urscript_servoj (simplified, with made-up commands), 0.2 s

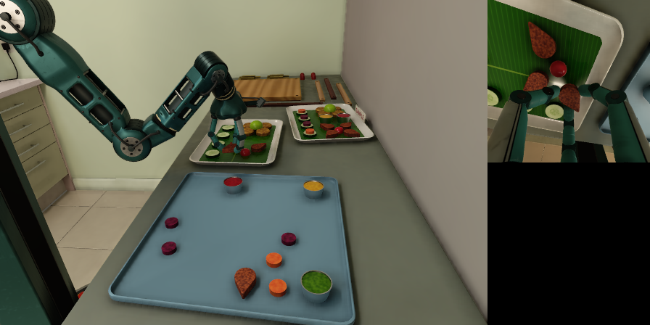R joints 10 23 111 34 -106 141, 500 -10 46, 0 0 -100, -68 -74 0, 34, tips 0 -25 152, 23 13 152, -22 13 152. Torso joints 585. Base. Camera 287 -838 427, 25 85 -46, 95 -32 -6
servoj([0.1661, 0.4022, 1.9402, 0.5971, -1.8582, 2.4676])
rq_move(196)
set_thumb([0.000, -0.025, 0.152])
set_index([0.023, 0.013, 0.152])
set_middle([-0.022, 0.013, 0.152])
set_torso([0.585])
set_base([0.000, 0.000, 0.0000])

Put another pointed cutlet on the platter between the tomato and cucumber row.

servoj([0.1683, 0.3998, 1.9414, 0.5987, -1.8551, 2.4670])
rq_move(222)
set_thumb([0.000, -0.021, 0.151])
set_index([0.016, 0.008, 0.149])
set_middle([-0.017, 0.011, 0.150])
set_base([0.000, 0.000, 0.0003])
